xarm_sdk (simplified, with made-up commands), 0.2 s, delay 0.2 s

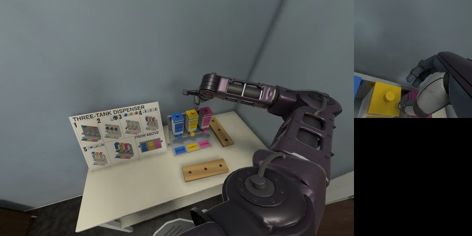R 444 -403 290, 9 4 -99, 74 -68 4, 29, tips 13 18 104, 20 60 105, 5 60 105, -8 34 55, -18 33 49. Base. Head -36 45. Camera 117 -51 680, 57 -41 -71, -59 -81 0
arm.set_servo_cartesian([443.6, -403.5, 290.2, 177.5, -5.2, 47.6])
arm.set_gripper_position(307)
arm.move_thumb(12.5, 18.4, 104.4)
arm.move_index(19.8, 60.0, 104.8)
arm.move_middle(5.4, 60.4, 105.1)
arm.move_ring(-8.4, 33.9, 54.9)
arm.move_little(-17.7, 32.7, 49.3)
base.move(0.0, 0.0, 0.0)
head.move(-36.0, 45.2)

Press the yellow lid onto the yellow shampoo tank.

arm.set_servo_cartesian([418.6, -399.1, 322.0, 175.3, -6.4, 45.9])
arm.set_gripper_position(305)
arm.move_thumb(12.8, 19.3, 104.8)
arm.move_index(20.1, 60.7, 105.5)
arm.move_middle(4.9, 60.2, 105.7)
arm.move_little(-17.3, 32.7, 49.2)
